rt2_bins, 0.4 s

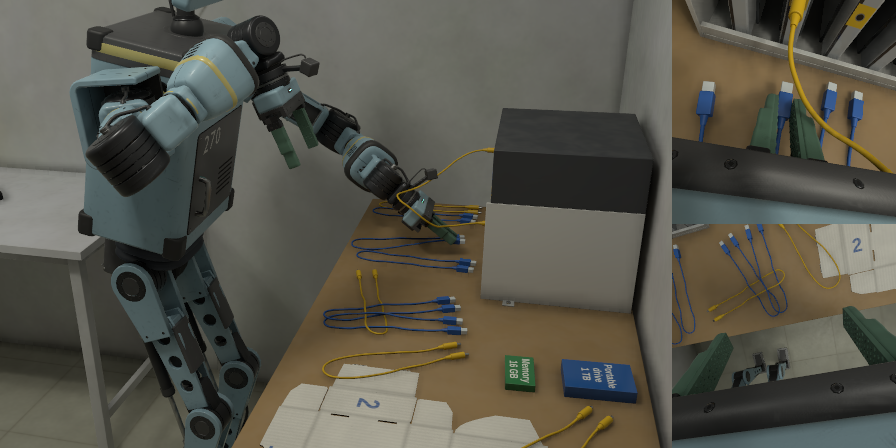R 372 -300 1215, 39 0 -92, 0 -100 0, 110. L 605 110 891, 78 2 -63, 3 -100 0, 13. Base. Camera 750 -1577 1632, -22 89 -39, 97 24 -2

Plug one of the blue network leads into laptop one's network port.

0 128 128 128 128 128 128 0 132 183 132 128 128 125 255 128 128 128
